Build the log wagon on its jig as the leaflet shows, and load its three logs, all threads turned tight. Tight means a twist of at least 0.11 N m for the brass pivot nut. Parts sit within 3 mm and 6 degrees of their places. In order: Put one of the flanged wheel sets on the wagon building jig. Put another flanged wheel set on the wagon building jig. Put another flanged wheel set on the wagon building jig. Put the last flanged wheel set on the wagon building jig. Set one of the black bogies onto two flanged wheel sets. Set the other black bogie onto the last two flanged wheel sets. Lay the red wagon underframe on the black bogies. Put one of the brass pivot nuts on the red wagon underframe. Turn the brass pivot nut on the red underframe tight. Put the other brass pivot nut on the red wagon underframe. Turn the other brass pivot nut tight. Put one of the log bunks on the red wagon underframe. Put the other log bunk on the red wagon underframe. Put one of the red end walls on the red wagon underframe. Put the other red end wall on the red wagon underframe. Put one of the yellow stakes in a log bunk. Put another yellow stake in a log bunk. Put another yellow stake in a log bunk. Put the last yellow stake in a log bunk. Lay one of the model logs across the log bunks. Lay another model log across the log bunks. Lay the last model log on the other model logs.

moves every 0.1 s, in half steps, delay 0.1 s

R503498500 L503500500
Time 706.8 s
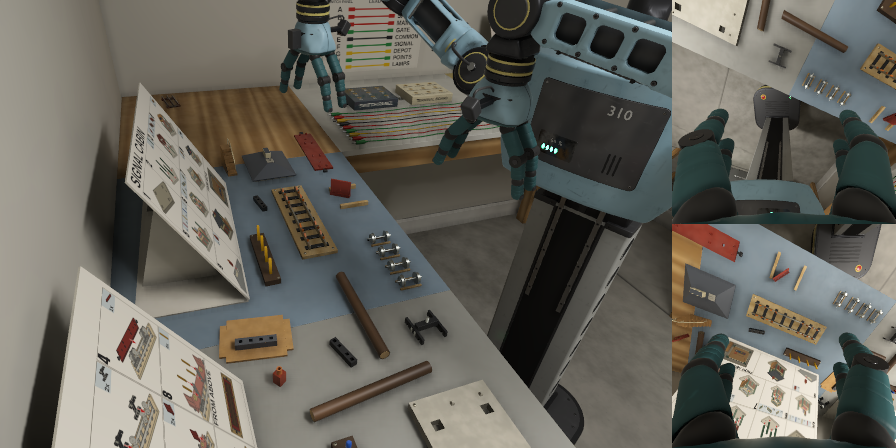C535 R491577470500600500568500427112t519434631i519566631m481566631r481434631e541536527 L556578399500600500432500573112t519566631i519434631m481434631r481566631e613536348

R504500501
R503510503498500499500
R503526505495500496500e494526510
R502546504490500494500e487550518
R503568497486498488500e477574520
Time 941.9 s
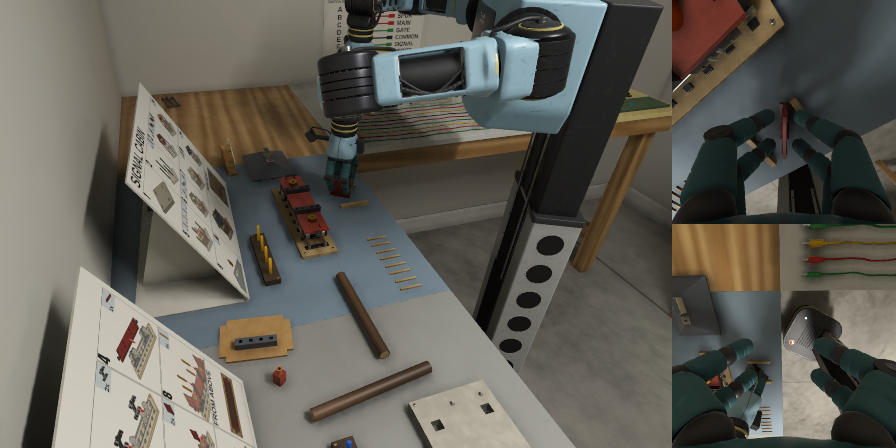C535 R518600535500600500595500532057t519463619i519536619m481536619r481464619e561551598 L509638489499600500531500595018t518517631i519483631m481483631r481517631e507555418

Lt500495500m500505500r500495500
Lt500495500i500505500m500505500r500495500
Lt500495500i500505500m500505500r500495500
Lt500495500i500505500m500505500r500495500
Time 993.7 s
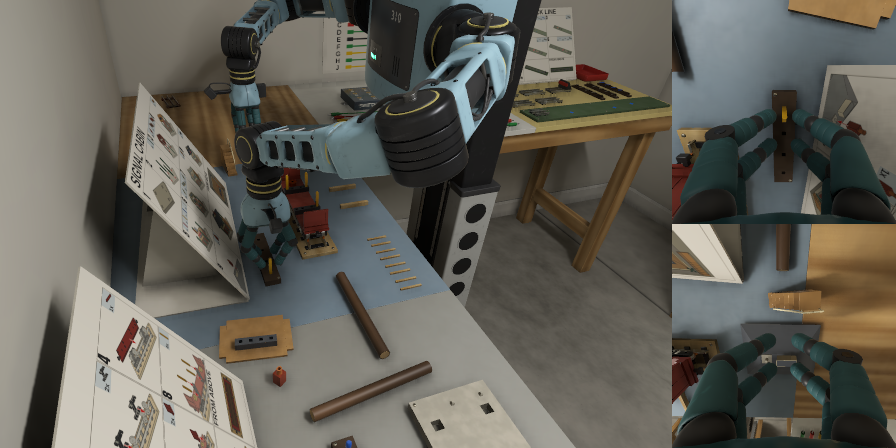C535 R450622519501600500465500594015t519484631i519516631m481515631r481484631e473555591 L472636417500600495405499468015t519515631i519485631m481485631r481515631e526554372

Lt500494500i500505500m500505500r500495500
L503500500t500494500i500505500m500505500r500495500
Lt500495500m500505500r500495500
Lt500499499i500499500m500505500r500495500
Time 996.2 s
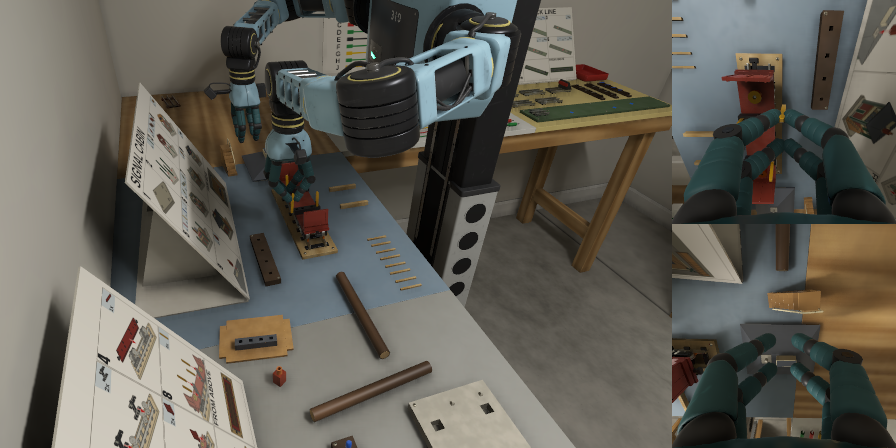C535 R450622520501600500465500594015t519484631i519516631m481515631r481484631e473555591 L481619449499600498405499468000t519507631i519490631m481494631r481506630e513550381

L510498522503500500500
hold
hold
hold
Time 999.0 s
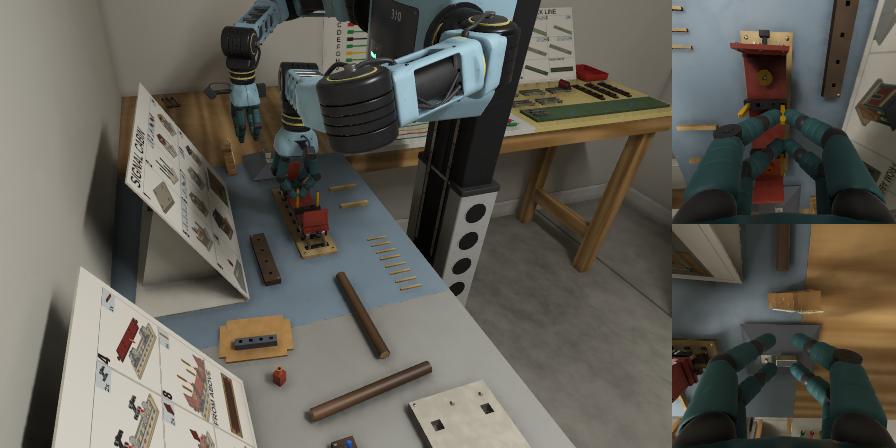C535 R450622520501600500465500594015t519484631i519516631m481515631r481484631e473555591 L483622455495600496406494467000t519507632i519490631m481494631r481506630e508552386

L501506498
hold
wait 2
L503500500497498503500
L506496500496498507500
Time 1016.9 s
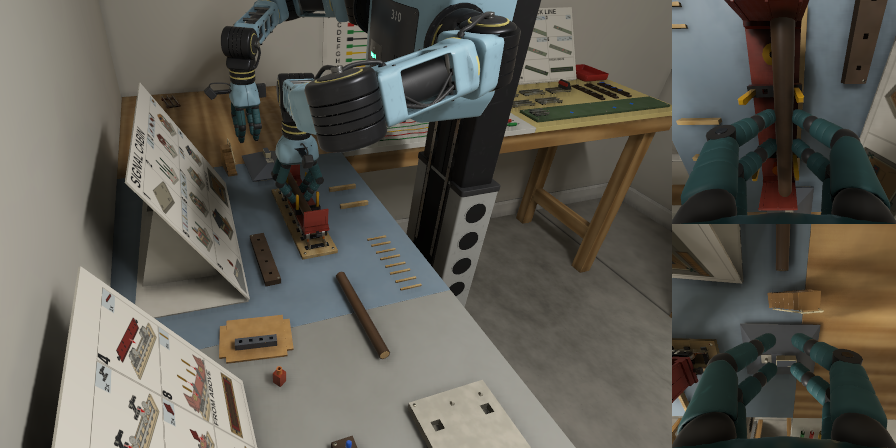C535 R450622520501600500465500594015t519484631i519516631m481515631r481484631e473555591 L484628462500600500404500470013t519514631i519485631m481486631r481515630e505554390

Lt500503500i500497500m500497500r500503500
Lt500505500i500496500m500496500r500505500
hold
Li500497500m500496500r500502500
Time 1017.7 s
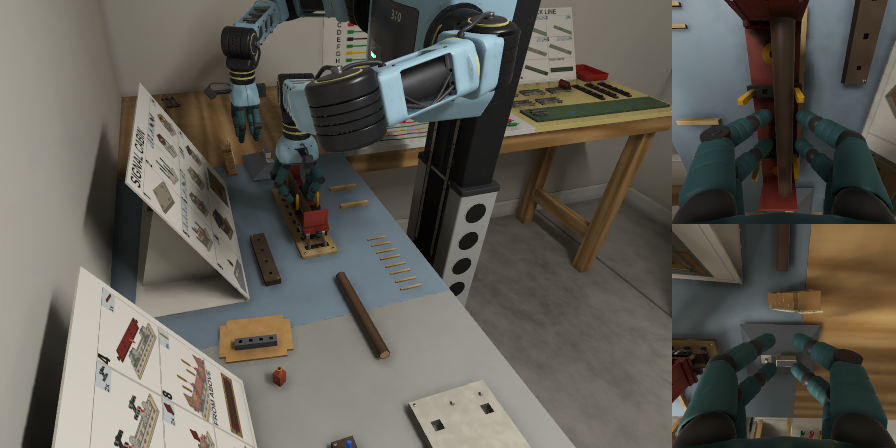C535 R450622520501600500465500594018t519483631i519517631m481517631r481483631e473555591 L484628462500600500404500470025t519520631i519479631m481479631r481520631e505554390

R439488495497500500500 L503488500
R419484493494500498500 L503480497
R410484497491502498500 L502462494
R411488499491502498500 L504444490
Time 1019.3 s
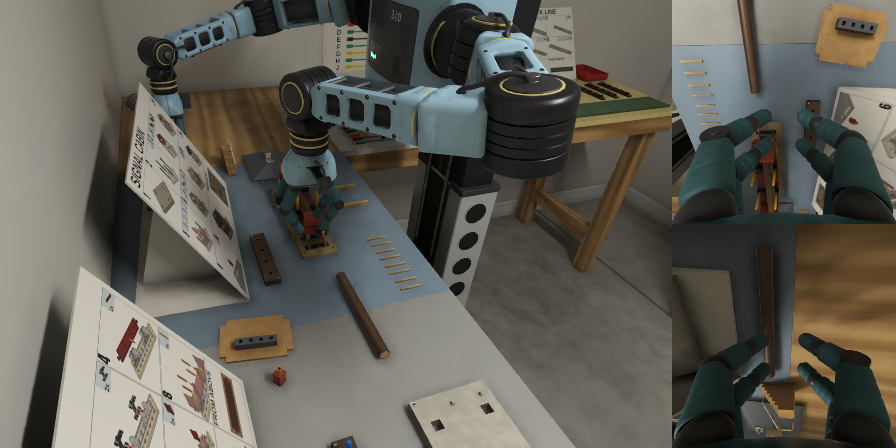C535 R405629511504599491466510594030t519477631i519523631m481523631r481477631e459561569 L492612408500600501404500470025t519521631i519479631m481479631r481522631e551546363

R500508455 L518554412
R502502476 L513552445
L508538472
hold
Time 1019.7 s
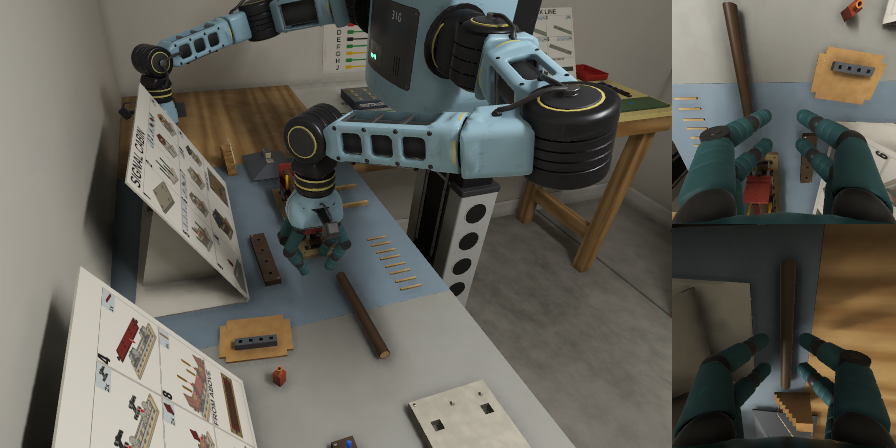C535 R405630503504600491466510594030t519477631i519523631m481523631r481477631e457562562 L494620394500600501404501470025t519521631i519479631m481479631r481522631e562548363

hold
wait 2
L502500501
hold
hold
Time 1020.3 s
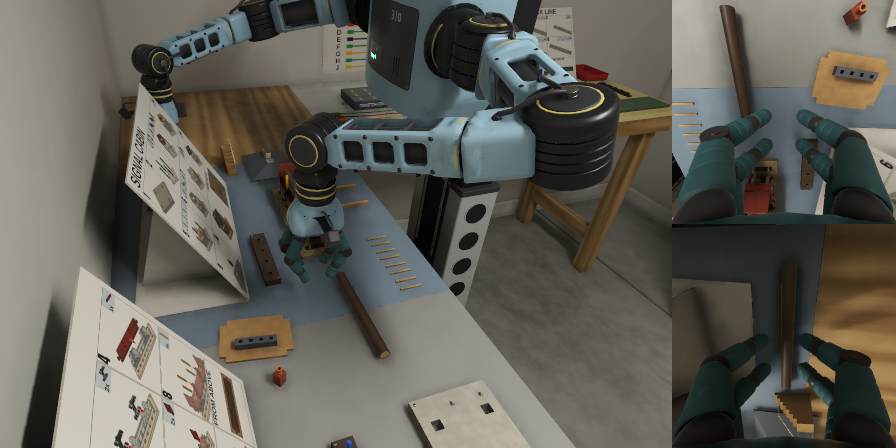C535 R405630503503600491466510594030t519477631i519523631m481523631r481477631e457562562 L495622393500600500404500470025t519521631i519479631m481479631r481522631e562548363

R500500503 L500500503
hold
L500498503
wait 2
R503500503
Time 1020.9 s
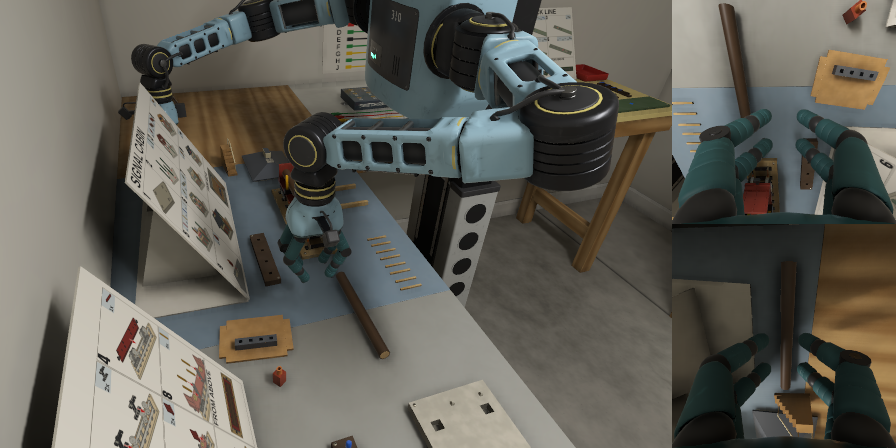C535 R405630503503600491466510594030t519477631i519523631m481523631r481477631e457562562 L494622394500600500404500470025t519521631i519479631m481479631r481522631e562548363

R503504503500502500500
R504508501
R503512500
R503514500 L502500501
R502514501
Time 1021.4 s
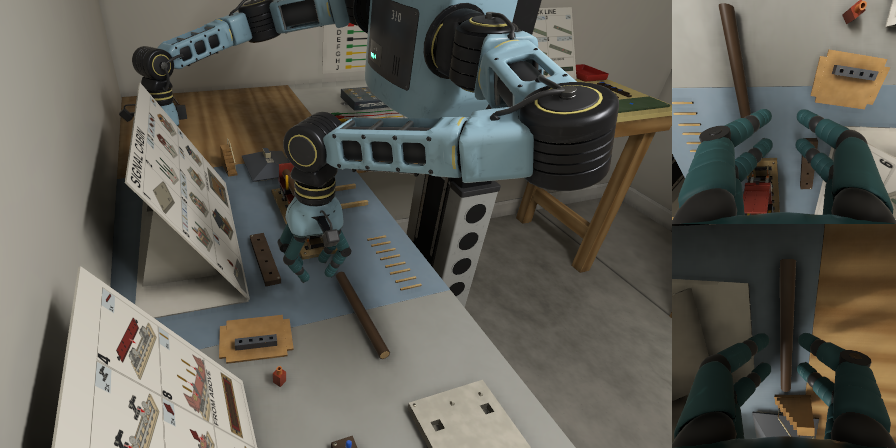C535 R405632503503600491467510594030t519477631i519523631m481523631r481477631e457563561 L494622394500600500404500470025t519521631i519479631m481479631r481522631e562548363

R503512503500502500500
R503512503
R503512503
R503514503
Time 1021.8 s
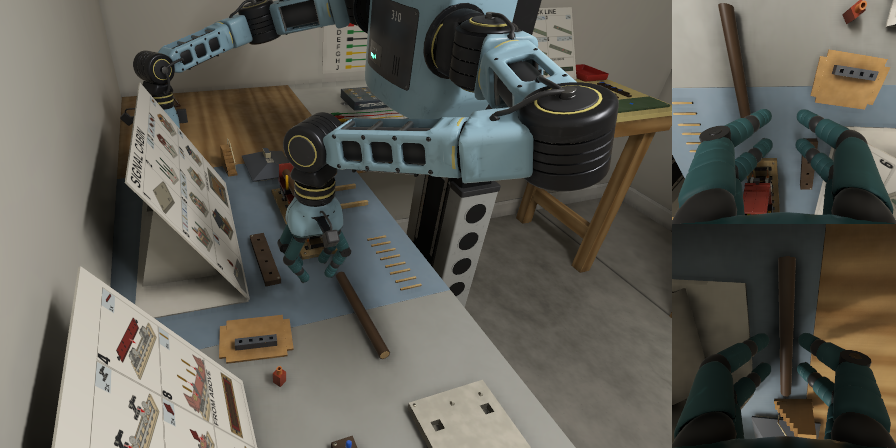C535 R405634503503600491468510594030t519477631i519523631m481523631r481477631e457564561 L494622394500600500404500470025t519521631i519479631m481479631r481522631e562548363

R502514501500502500500
R503514500
R503512500
R502512501
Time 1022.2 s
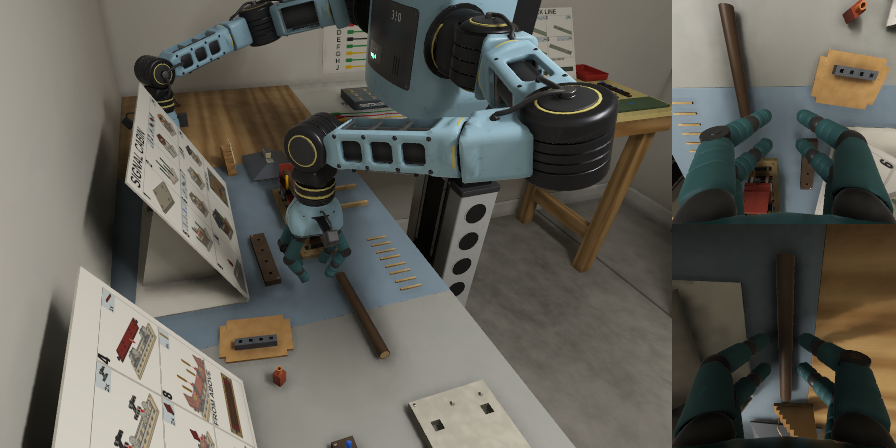C535 R405637503504600491468510594030t519477631i519523631m481523631r481477631e457565560 L494622394500600500404500470025t519521631i519479631m481479631r481522631e562548363

R502512501
R502512501
R502512501
R502514501
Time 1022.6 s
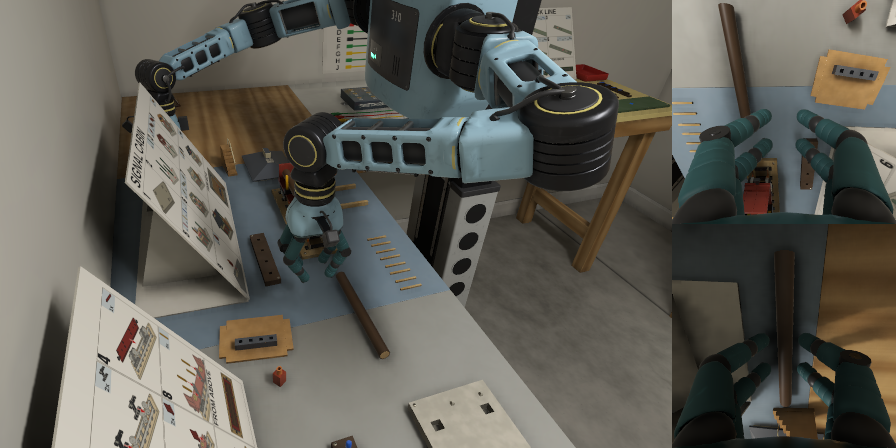C535 R405639503504600491469510594030t519477631i519523631m481523631r481477631e457566560 L494622394500600500404500470025t519521631i519479631m481479631r481522631e562548363

R502514501
R503514503
R503512503
R503510503
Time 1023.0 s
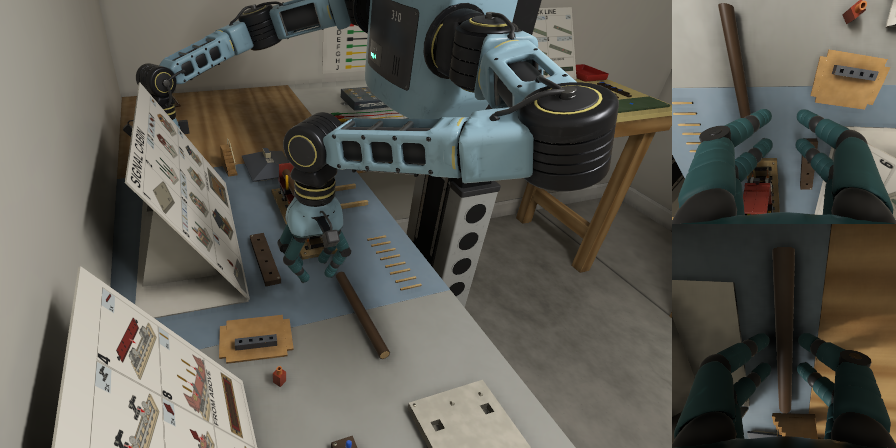C535 R405641503504600491468510594030t519477631i519523631m481523631r481477631e458566559 L494622394500600500404500470025t519521631i519479631m481479631r481522631e562548363

R502508501
R502506501
R502506501
R502506501
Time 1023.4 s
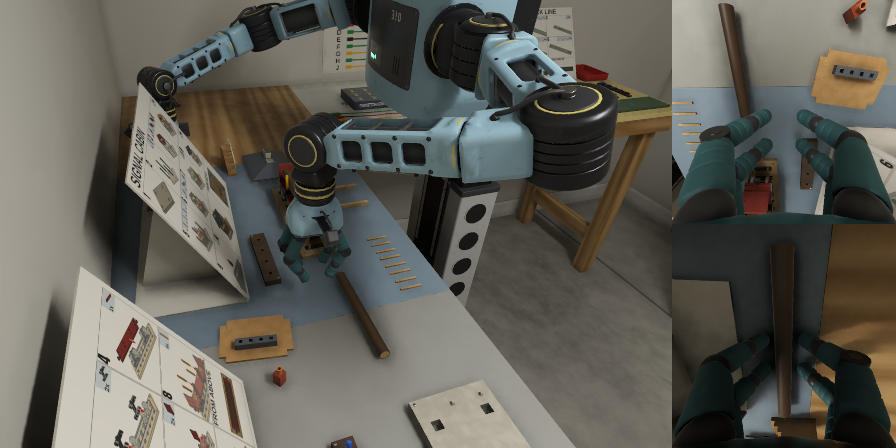C535 R405643504503600491469510594029t519477631i519523631m481523631r481477631e458567559 L494622394500600500404500470025t519521631i519479631m481479631r481522632e562548363

hold
R502498501
hold
hold
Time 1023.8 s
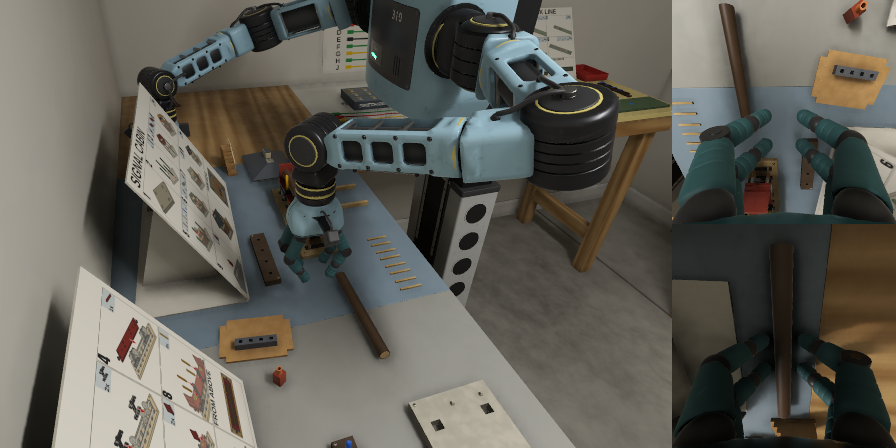C535 R405643504503600491469509594029t519477631i519522631m481523631r481477631e458567558 L494622394500600500404500470025t519521631i519479631m481479631r481522631e562548363

hold
Ri500501500
hold
Rt500506499i500496500m500496500r500504500
hold
Rt500506500r500504500
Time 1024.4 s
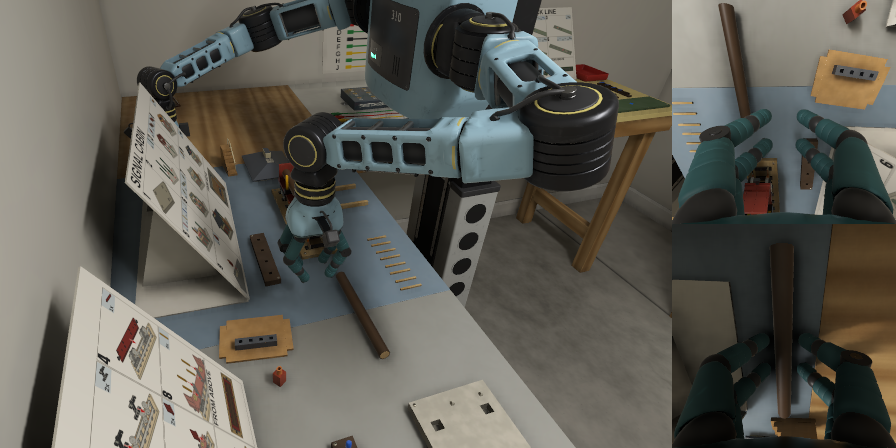C535 R405643504503600491469510594028t519478631i519523631m481522631r481478631e458567559 L494622394500600500404500470025t519521631i519479631m481479631r481522631e562548363

Rt500504500i500496500m500496500r500504500
Rt500504500i500496500m500496500r500504500
Rt500505500i500496500m500496500r500504500
Rt500499500i500498500m500496500r500504500
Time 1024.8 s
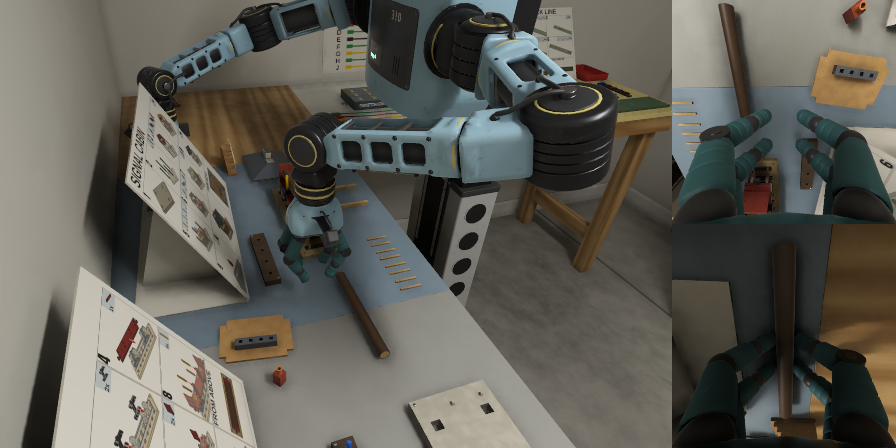C535 R405643504503600491469510594017t519485631i519518631m481518631r481483631e458567559 L494622394500600500404500470025t519521631i519479631m481479631r481522631e562548363

Rt500499500i500501500m500501500r500504500
Rt500503499i500496499m500497499r500503499
Rt500509497i500489496m500490496r500510496
Rt500513495i500482493m500483493r500516493
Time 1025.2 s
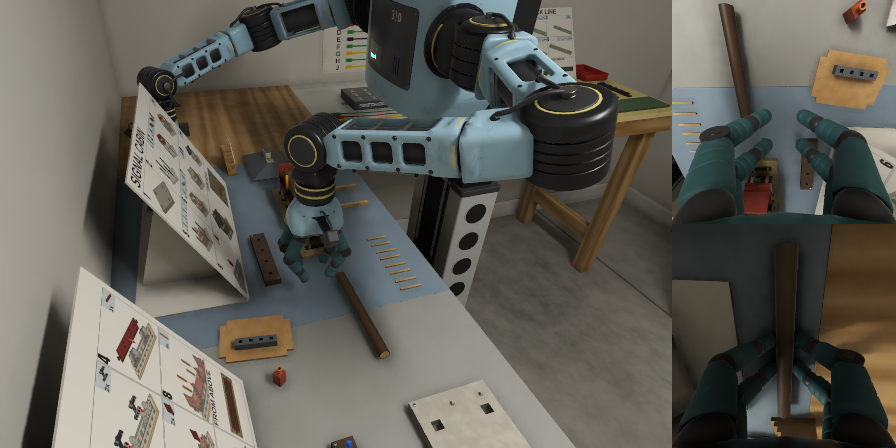C535 R405643504503600491469510594017t519485631i519518631m481517631r481485631e458567559 L494622394500600500404500470025t519521631i519479631m481479631r481522631e562548363

Rt500512495i500481492m500482492r500517492
Rm500483493
Rr500516493
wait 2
R502486501
R502472504
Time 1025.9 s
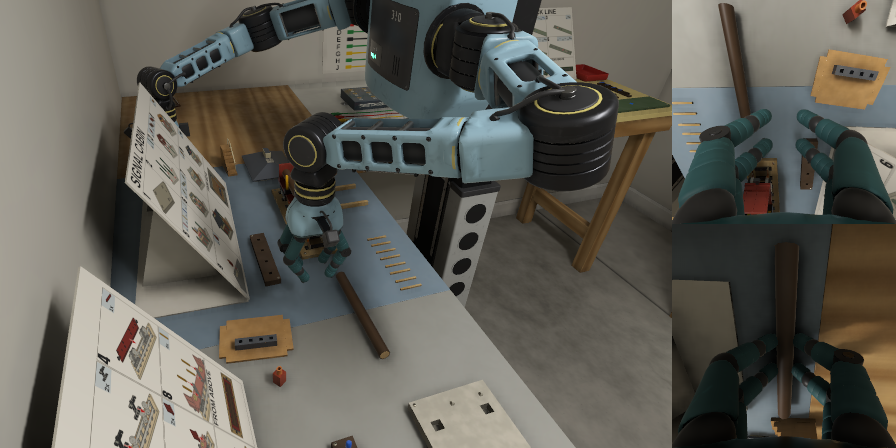C535 R405643504503600491469510594013t519487630i519516631m481516630r481486630e458567559 L494622394500600500404500470025t519521631i519479631m481479631r481522632e562548363

R500454516
R498442530
R499434538
R497428543
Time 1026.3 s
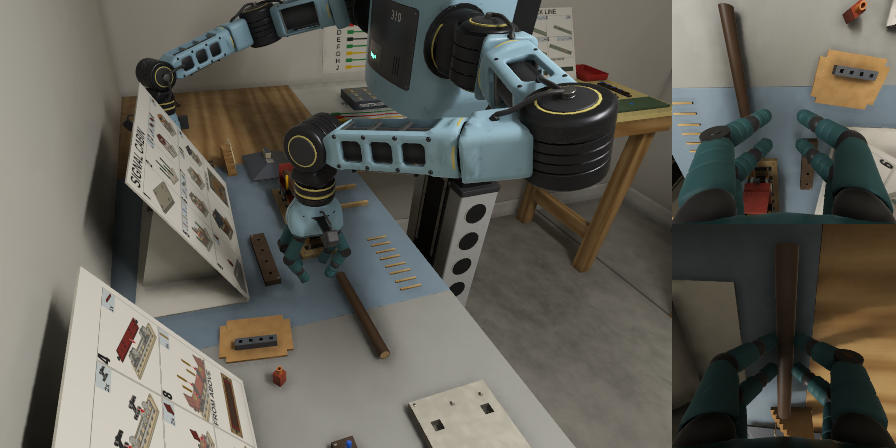C535 R405637505503600491469510594013t519487630i519516631m481516630r481486630e458565562 L494622393500600500404500470025t519521631i519479631m481479631r481522631e562548363

R499426541
R500424537500500500500
R512424529
R526424519
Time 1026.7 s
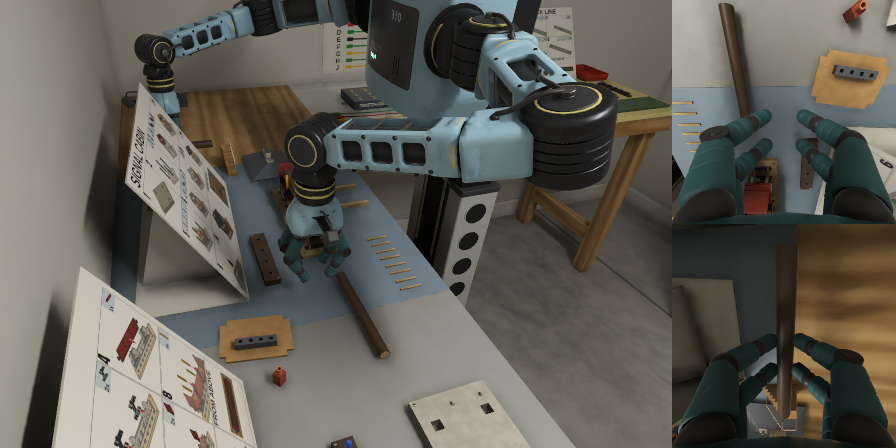C535 R404625512503600491469510594013t519487630i519516631m481516630r481486630e459560568 L494622394500600500404500470025t519521631i519479631m481479631r481522631e562548363

R544430514
R556438509
R568452504504500501500
R578464501507500501500
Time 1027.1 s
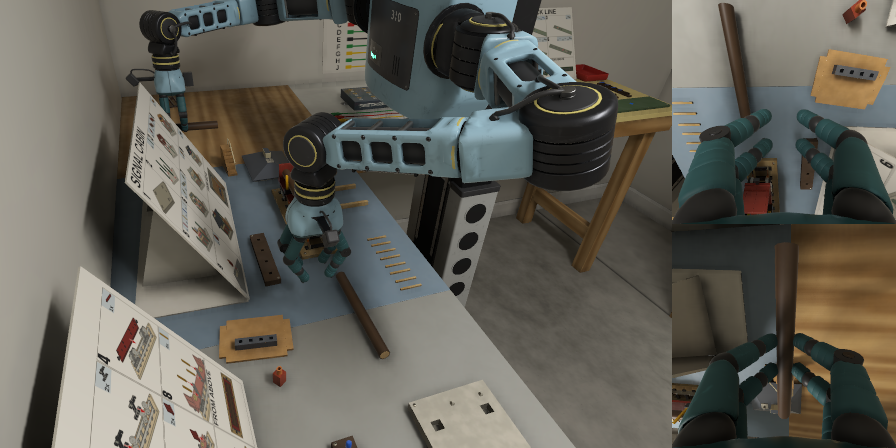C535 R409614514502600491469510594013t519487630i519516631m481516630r481486630e461556575 L494622394500600500404500470025t519521631i519479631m481479631r481522631e562548363

R588476499511500502500
R595486500511500502500
R595498500511500502500
R589508501510500501500
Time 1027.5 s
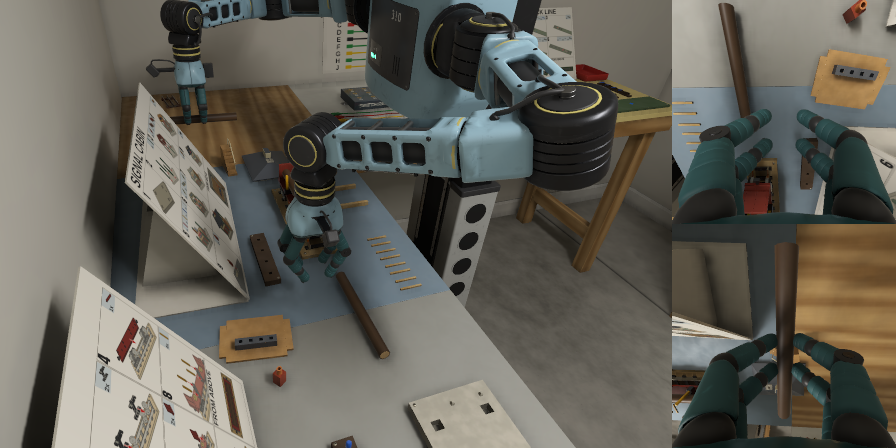C535 R422609514500600495468504595013t519487630i519516631m481516630r481486630e464554581 L494622394500600500404500470025t519521631i519479631m481479631r481522631e562548363

R571516501
R551518499
R530514502
hold
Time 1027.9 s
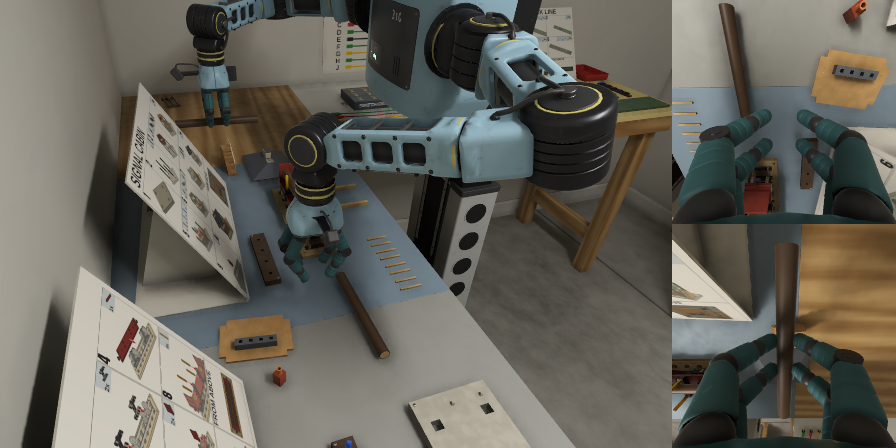C535 R434611515499600500469500595013t519487630i519516631m481516630r481486630e467554584 L494622394500600500404500470025t519521631i519479631m481479631r481522631e562548363

R507502501
hold
hold
hold
B496501498
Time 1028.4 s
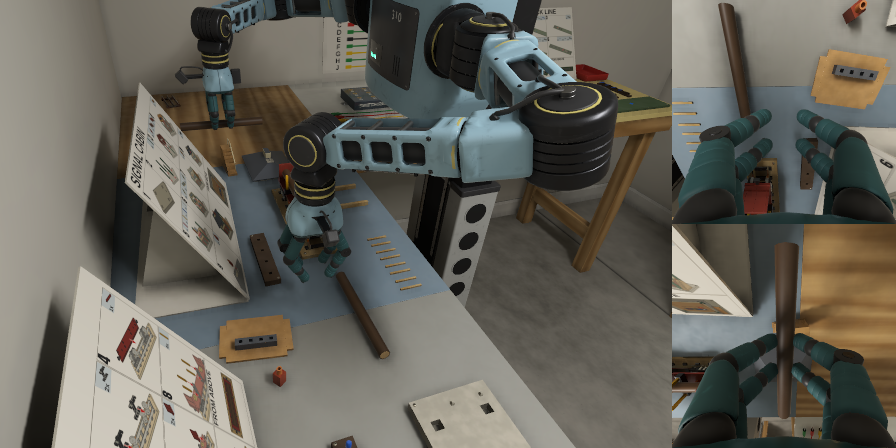C535 R436612515500600500468500595013t519487630i519516631m481516630r481486630e467555585 L494622394500600500404500470025t519521631i519479631m481479631r481522631e562548363

B486504491
B471509482
B458514475
B449517470
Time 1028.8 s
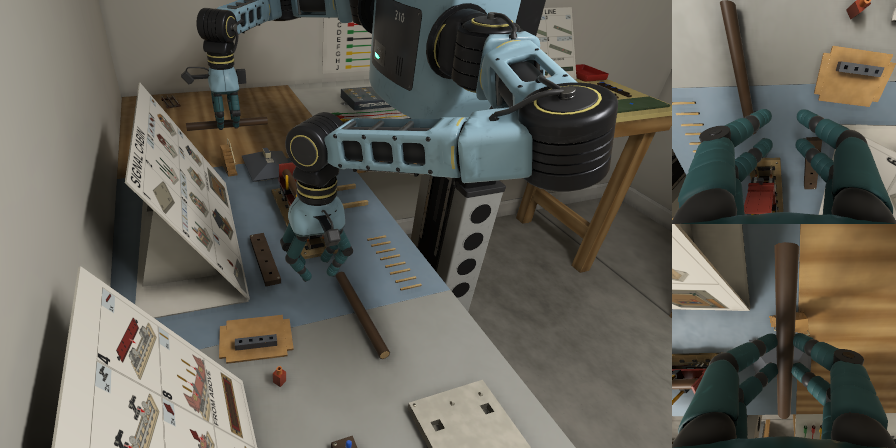C535 R441613518501600500471500596013t519487630i519516631m481516630r481486630e475554587 L496622395501600500404501473025t519521631i519479631m481479631r481522632e565548363

B445519467
B446518467
B453516471
B464512477
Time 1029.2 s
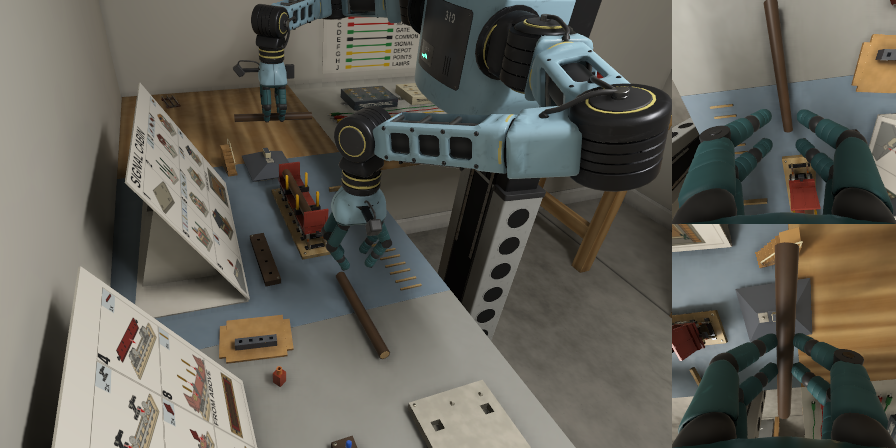C535 R469611528500600500480500598013t519487630i519516631m481516630r481486630e508555594 L513622401500600500402500482025t519521631i519479631m481479631r481521631e576548362

B478507486
hold
hold
hold
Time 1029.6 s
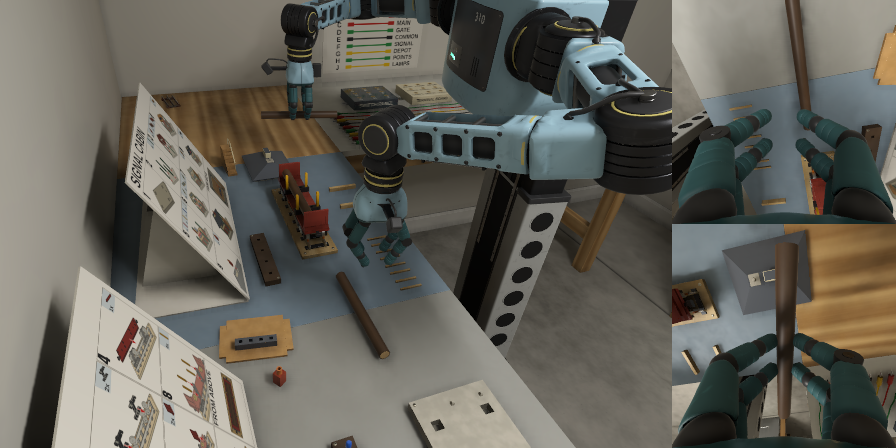C535 R482611532499600500484500599013t519487630i519516631m481516630r481486630e523555596 L520622403500600500401500486025t519521631i519479631m481479631r481522631e581548362

R499500502
hold
hold
Ri500481492r500515494
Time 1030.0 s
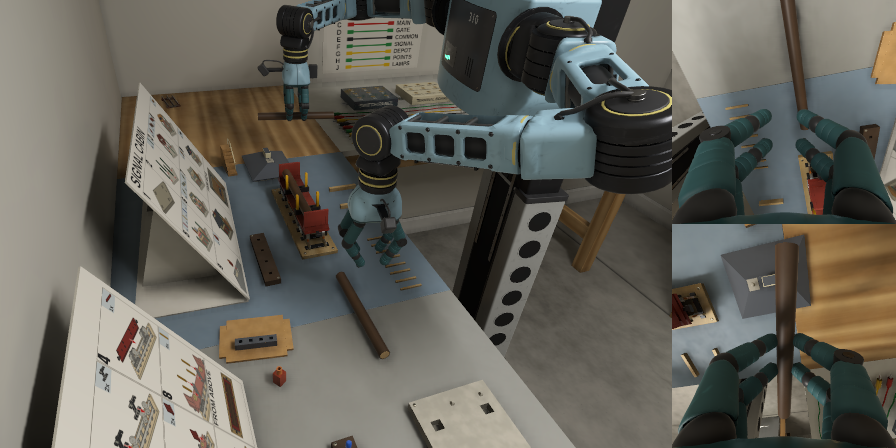C535 R480612532500600500484500599013t519487630i519516631m481516630r481486630e523555596 L519622403500600500401500486025t519521631i519479631m481479631r481522631e581548362

hold
hold
hold
hold
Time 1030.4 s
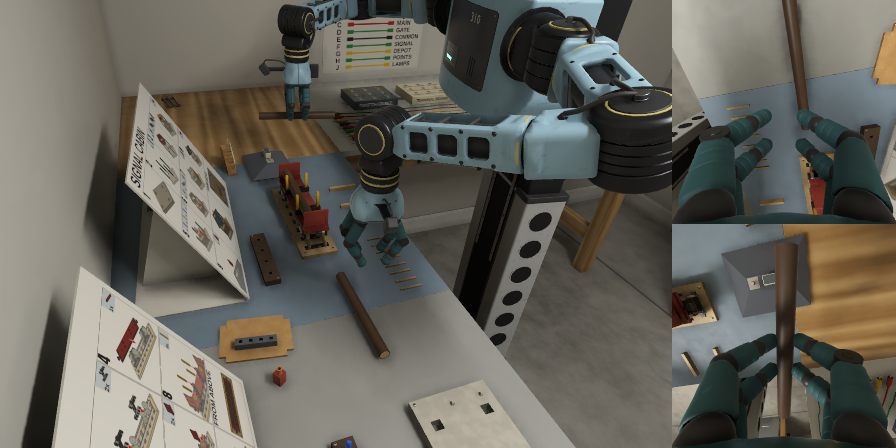C535 R481612532500600500484500599013t519487630i519516631m481515630r481486630e523555596 L519622403500600500401500486025t519521631i519479631m481479631r481522631e581548362

R506490484502496501500
R509482463504490501500
R512480428515472505500
R517482398528450508500
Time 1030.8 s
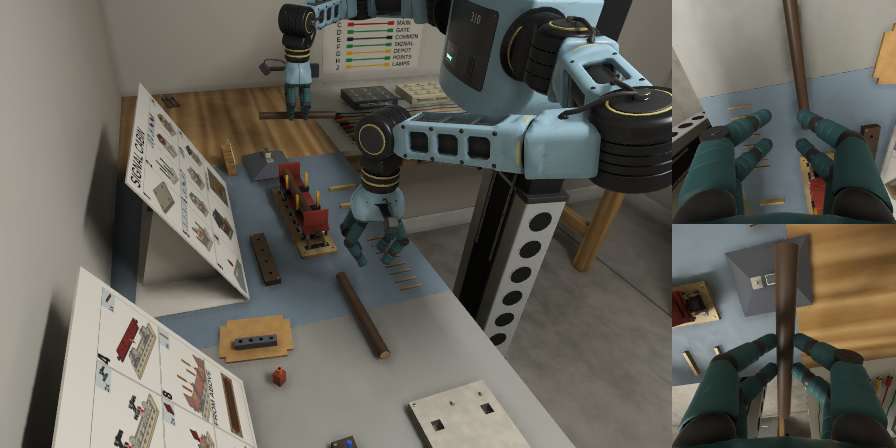C535 R481611530500600500482500598013t519487630i519516631m481515630r481486630e521555595 L519622403500600500401500486025t519521631i519479631m481479631r481522631e581548362

R522486376541424517500
R524488365546406526500
R527492362546396535500e429470346
R528498363544392544500e445454349
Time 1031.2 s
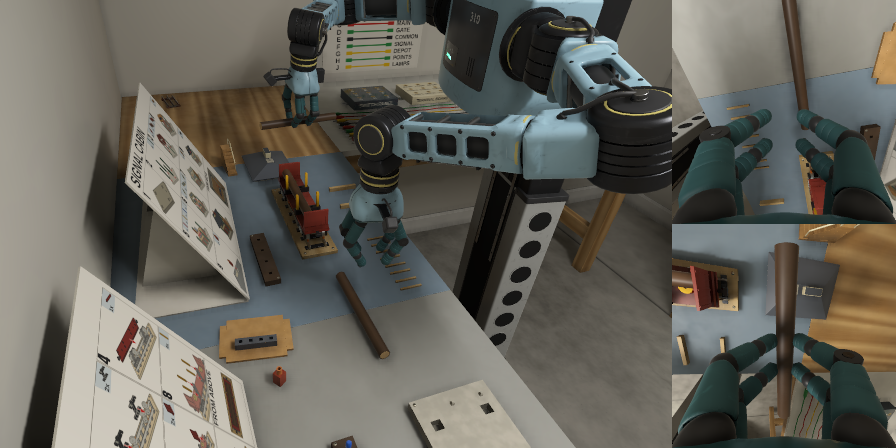C535 R483609513489598517450480584013t519487630i519516631m481515630r481486630e509555577 L519622403500600500401500486025t519521631i519479631m481479631r481522631e581548362

R530502367538390551500
R530508370529390555500
R529514372520390560500
R528520376511392560500
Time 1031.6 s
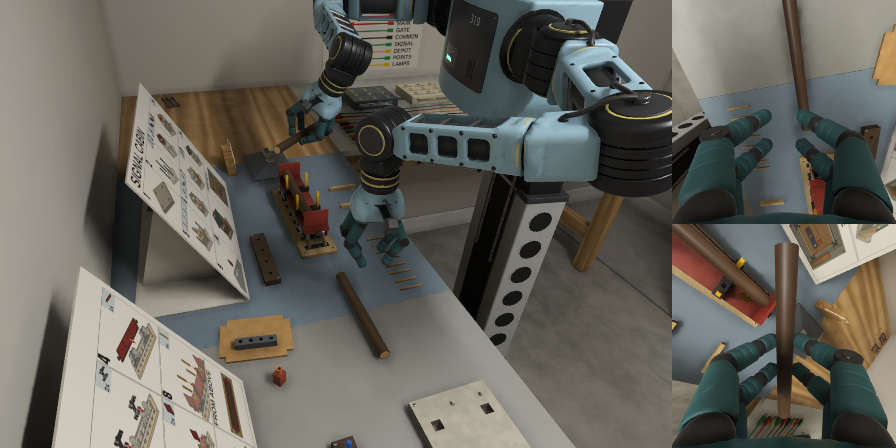C535 R487609490452585521423448536013t519487630i519516631m481515630r481486630e501549553 L519622403500600500401500486025t519521631i519479631m481479631r481522631e581549362

R526528385503398555500
R524536396496410547500
R519542424494434534500
R513542448493460520500
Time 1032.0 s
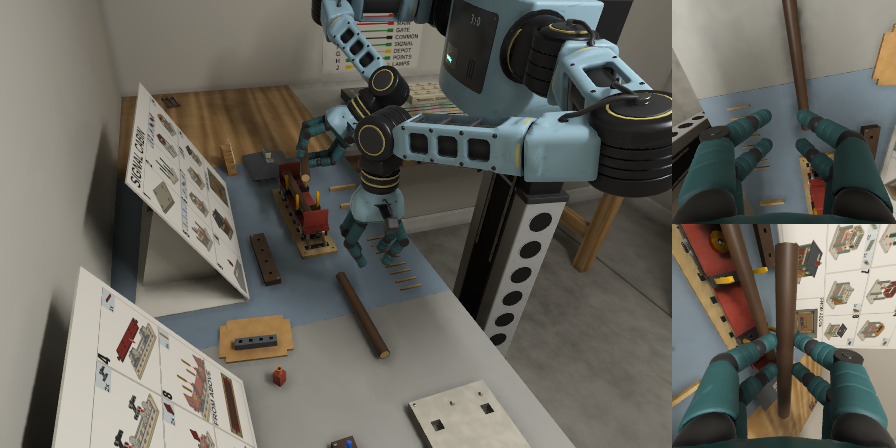C535 R489612470424565490436424491013t519487630i519516631m481515630r481486630e501546539 L519622403500600500401500486025t519521631i519479631m481479631r481522631e581549362

R508530475495480509500
hold
R503506500
hold
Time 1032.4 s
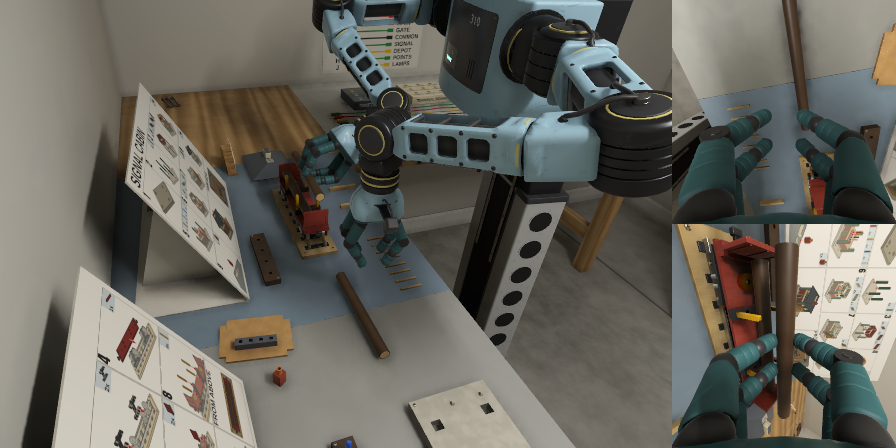C535 R491617463422557475446418482013t519487630i519516631m481515630r481486630e502549535 L519622403500600500401500486025t519521631i519479631m481479631r481522631e581549362

hold
hold
R500502503
R500504503503498500500
R499508504
